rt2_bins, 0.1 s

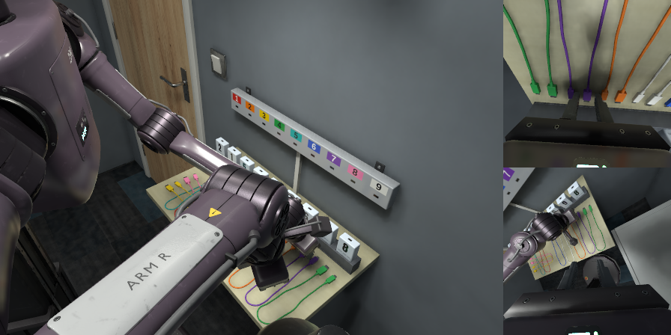R 404 -223 275, 20 38 -90, 6 -93 -37, 36. L 570 -41 22, 36 16 -92, -41 91 0, 28. Base. Camera 283 -579 796, 20 75 -63, 97 -25 0

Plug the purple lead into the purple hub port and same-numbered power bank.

0 128 128 128 128 128 128 172 128 128 127 128 128 128 189 128 128 128
